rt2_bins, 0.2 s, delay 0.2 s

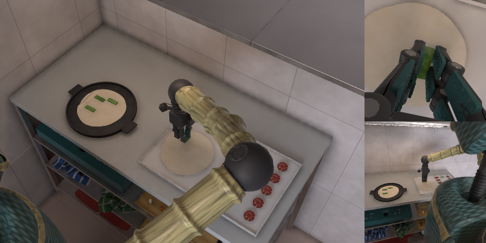R 763 -64 72, -1 -1 -100, 100 -9 -1, 13. Camera -16 -600 1340, 51 35 -78, 55 -83 -1

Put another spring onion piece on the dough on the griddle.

0 120 165 128 129 128 131 230
